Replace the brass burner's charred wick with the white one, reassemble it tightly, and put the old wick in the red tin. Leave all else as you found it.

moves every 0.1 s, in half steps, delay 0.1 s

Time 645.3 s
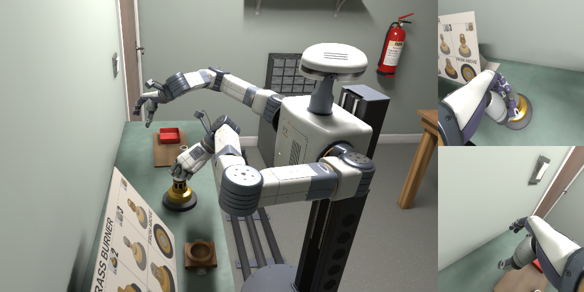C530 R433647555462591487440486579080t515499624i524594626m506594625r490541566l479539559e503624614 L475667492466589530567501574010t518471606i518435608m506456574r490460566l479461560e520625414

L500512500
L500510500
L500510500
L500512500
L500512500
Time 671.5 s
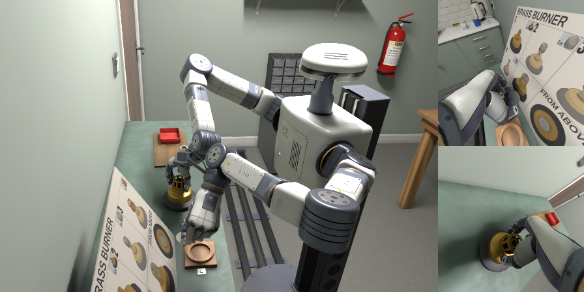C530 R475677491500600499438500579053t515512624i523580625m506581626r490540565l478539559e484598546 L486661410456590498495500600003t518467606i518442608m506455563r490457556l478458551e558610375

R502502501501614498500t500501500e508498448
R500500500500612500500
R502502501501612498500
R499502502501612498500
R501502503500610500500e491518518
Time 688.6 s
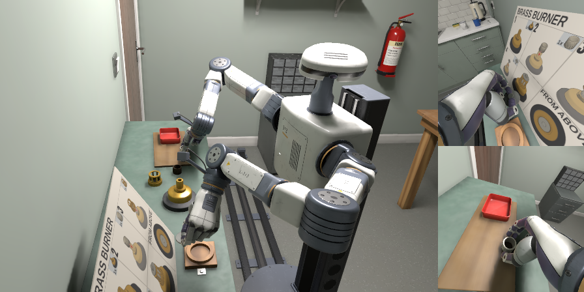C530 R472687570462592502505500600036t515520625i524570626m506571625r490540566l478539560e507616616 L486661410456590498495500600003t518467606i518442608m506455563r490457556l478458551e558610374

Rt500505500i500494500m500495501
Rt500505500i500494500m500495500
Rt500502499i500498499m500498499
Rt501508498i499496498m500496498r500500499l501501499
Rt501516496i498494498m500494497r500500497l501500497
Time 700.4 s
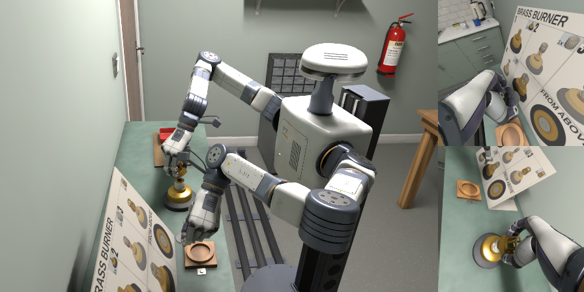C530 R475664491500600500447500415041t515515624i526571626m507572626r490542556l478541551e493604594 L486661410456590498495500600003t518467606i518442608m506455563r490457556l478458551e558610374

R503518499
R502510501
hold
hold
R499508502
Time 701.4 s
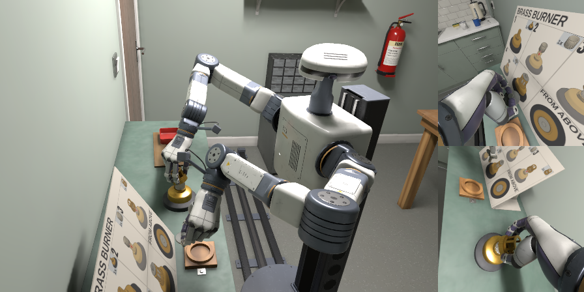C530 R475669490500600500448500415041t516515624i527571626m507571626r490543556l478541551e491606593 L486661410456590498495500600003t518467606i518442608m506455563r490457556l478458551e558611374

R502510501
R500512500
R500512500e499498497
R500512500
R502510501
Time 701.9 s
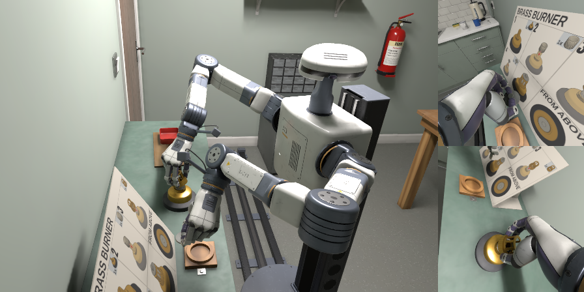C530 R475672490500600500448500415041t517515625i527571626m507571626r490543556l478541551e491607593 L486661411456590498495500600003t518467606i518442608m506455563r490457556l478458551e558610374

R502512501
R500498500
hold
hold
hold
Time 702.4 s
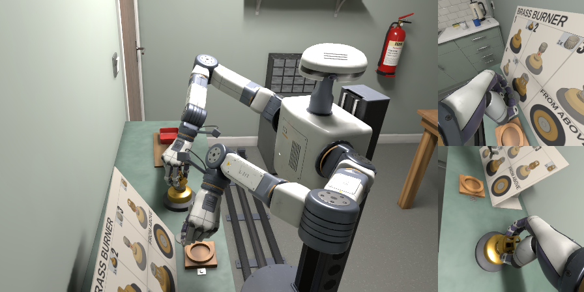C530 R475672490500600500448500415041t517514625i527571626m506571626r490543556l478541551e491607593 L486661410456590498495500600003t518467606i518442608m506455563r490457556l478458551e558611374

hold
Rt505547483i493472490
R500502500
R500506500
R502510501
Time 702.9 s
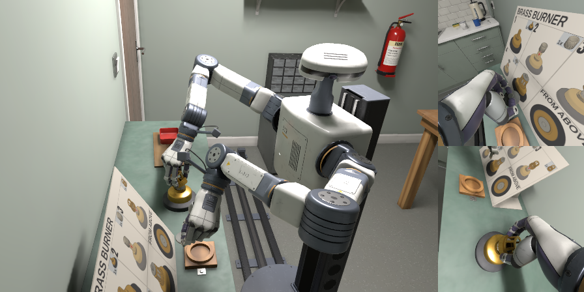C530 R475672490500600500448499415041t518514625i523571626m505570626r490543556l478541551e491607593 L486661410456590498495500600003t518467606i518442608m506455563r490457556l478458551e558610374

R500514500
R500500500
hold
Rt503547483
hold
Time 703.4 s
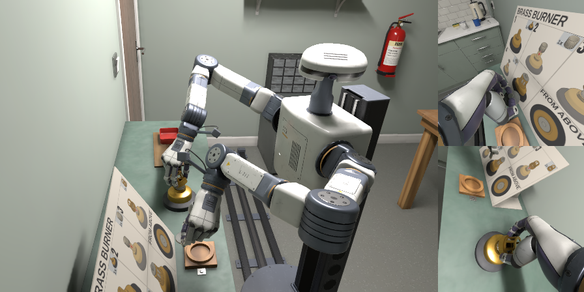C530 R475672490500600500448500415041t518514625i522571626m505570626r490543556l478541551e491607593 L486661410456590498495500600003t518467606i518442608m506455563r490457556l478458551e558611374

hold
hold
R501502498502500501500
R503502499503500507500t502547483i498472490
R506502499506500513500
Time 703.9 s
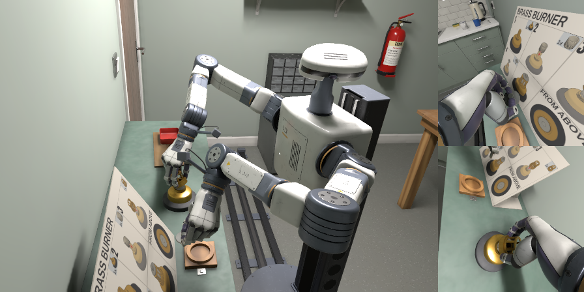C530 R475672490498600501448499415041t517514625i522571626m505570626r490543556l478541551e491607592 L486661411456590498495500600003t518467606i518442608m506455563r490457556l478458551e558610374

R507502497508500520500
R508504496509500526500
R509504497512500529500
R508504496512500529500
R508502496512500529500
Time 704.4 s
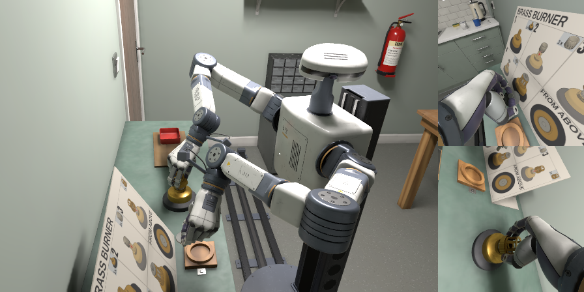C530 R476673490478597509448496414041t514515624i524571626m506571626r490543556l478541551e489605587 L486661411456590498495500600003t518467606i518442608m506455563r490457556l478458551e558611374

R508502496512500529500
R508502496510500528500
R507502497507500522500
R504502498504500512500
hold
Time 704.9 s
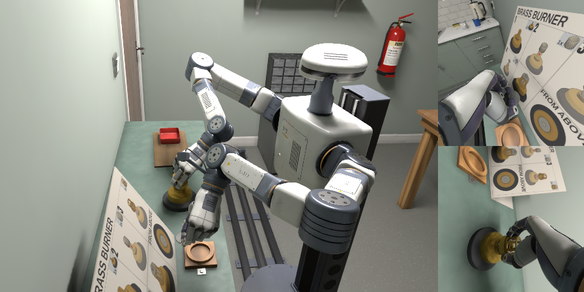C530 R477673489456588517450492414041t514515624i524571626m506571626r490543556l478541551e486602576 L486661410456590498495500600003t518467606i518442608m506455563r490457556l478458551e558610375

hold
hold
Rt506546483m500476488
R500504500
R500510500
R502514501
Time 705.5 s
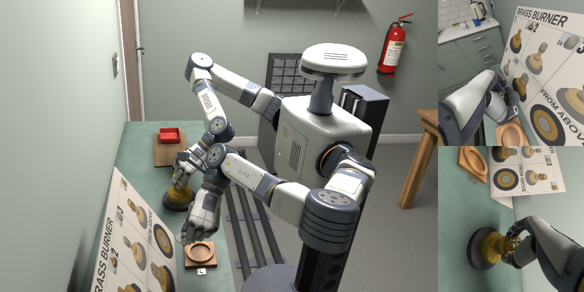C530 R477674489456588517450492414041t513514624i524571626m507571626r490543556l478541551e485603576 L486661411456590498495500600003t518467606i518442608m506455563r490457556l478458551e558611374

R500512500
R500512500t508547483m498477488
R502512501
R503508499
R500500500
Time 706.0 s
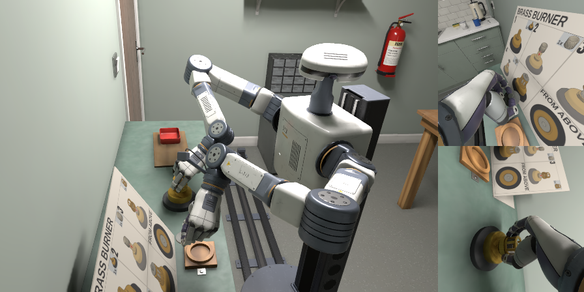C530 R477676489456588517450491414041t513514624i523570625m507571625r490543556l478541551e485604575 L486661411456590498495500600003t518467606i518442608m506455563r490457556l478458551e558610374

hold
hold
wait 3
R503500499t506535491i498481494m499483493
Rt502511499i499494499m500495498
Rt500499500i500501500m500501500
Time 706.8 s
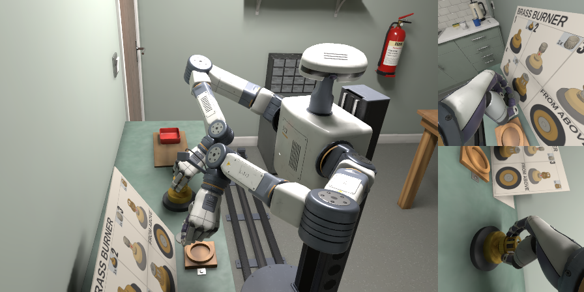C530 R477676489456588517450492414042t514514624i523570625m507571625r490543556l478541551e485604575 L486661411456590498495500600003t518467606i518442608m506455563r490457556l478458551e558611374

Rt500497500i500503500m500504500
Rt500496499i500505500m500506500r500500501
Rt501495500i500510500m500511500r500498503l500499504
Rt501499500i500508500m500507500r500498506l500499503
Rt501502500i500504500r500499504l501498506
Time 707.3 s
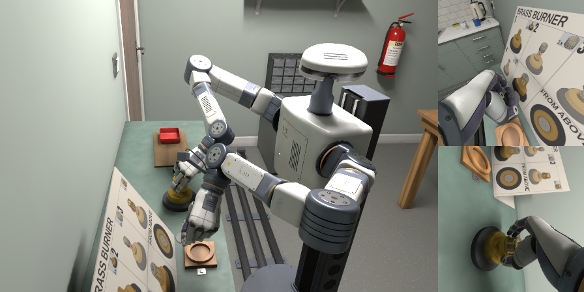C530 R477676489456588517450492414053t514509624i524577626m506577625r490542557l478541552e485604575 L486661410456590498495500600003t518467606i518442608m506455563r490457556l478458551e558611374

Rt501504500l501499504
Rr500500502l500500503
R500498500501500498500t500502500l500500502
R497500501500500493500r500500502
R496500502494500487500r500500502
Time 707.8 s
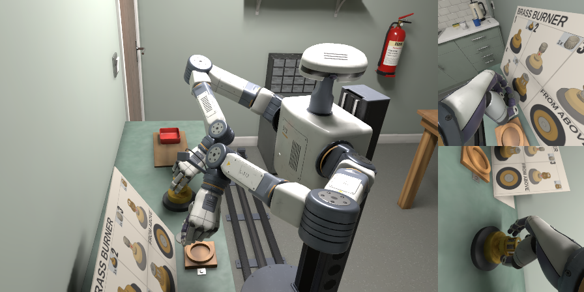C530 R477676489456588517450492414054t515512624i524581626m507581625r490541562l478540558e485604575 L486661411456590498495500600003t518467606i518442608m506455563r490457556l478458551e558611374

R494500506489500476500r500500502l501500501
R491500506488500468500r500500502
R489502505486500464500r500500502
R491502506486500464500
R491502506484500463500
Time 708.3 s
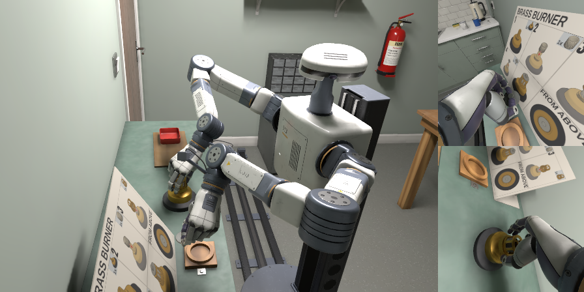C530 R477677490477597509449496414054t515512624i524581626m506581625r490541565l479539559e488607585 L486661411456590498495500600003t518467606i518442608m506455563r490457556l478458551e558611374

R492502504486500467500
R493500503492500480500
hold
hold
R502500501500500500500t500501500i500499500m500499500
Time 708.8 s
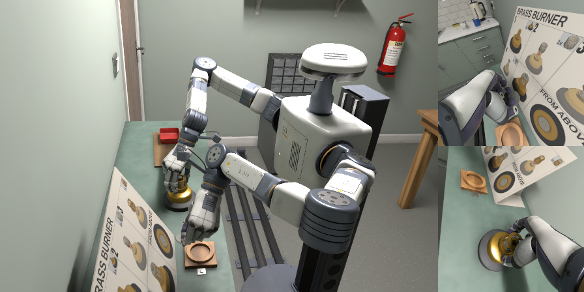C530 R476677490500600500448500414054t515512624i524581626m506581625r490541566l479539559e490610592 L486661411456590498495500600003t518467606i518442608m506455563r490457556l478458551e558611374

Rt500505500i500495500m500495500
R500500500500502500500
R500500500500504500500t500505500i500495500m500495500
R501500498500504500500t500499500i500494500m500499500
R500500500500510500500t501508499i500495499m500496499
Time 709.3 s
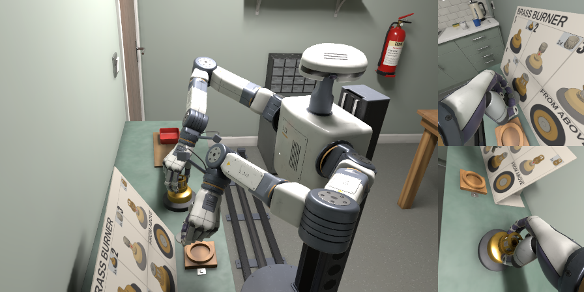C530 R476677490500600500447500415048t515515624i524577626m506578626r490541566l479539559e490610592 L486661411456590498495500600003t518467606i518442608m506455563r490457556l478458551e558611374

R500502500500520500500t502526495i499487497m499487496r500500498l500500498
R500502500500542500500t505543486i498480494m499480493r500500497e491490477
R500502500500566500500t505546483i497478493m499478492l501500497
R498502499500588500500t506546482i497476493m500477492r500500497
R498500499500602500500t506545483r500500497l501501498e473478407
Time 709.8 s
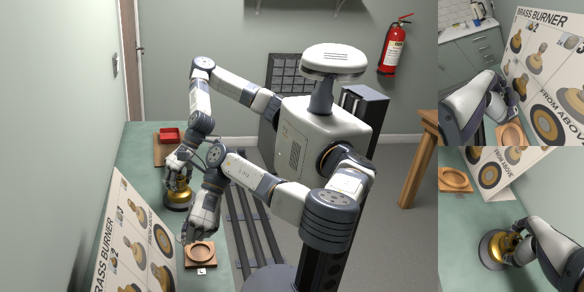C530 R476677490500600500424500435043t514517624i525575625m506576625r490540563l479539557e488608587 L486661411456590498495500600003t518467606i518442608m506455563r490457556l478458551e558610375

R498500499500610500500i497475493l500500498
R498500499502612501500r500500497l500500498
R498502499502612501500e486496385
R498502499502612501500t506546482r500501497l500501498e497484392
R500502500503612499500e513462398
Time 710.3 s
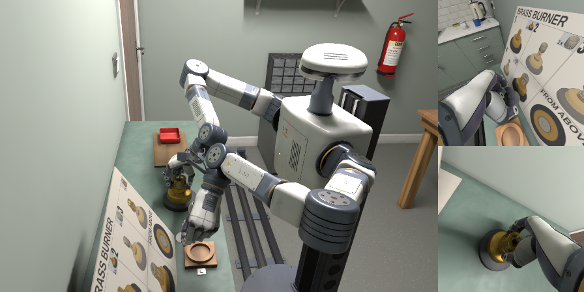C530 R475677490500600499407500538043t514517624i525574625m507576625r490540559l479540554e482604555 L486661410456590498495500600003t518467606i518442608m506455563r490457556l478458551e558610375

R500500500501612498500
R500500500500612500500r500501498l500501498
R499502502500614500500
R500502500500612500500
R502502501501612498500t507545482m499476492r500501499
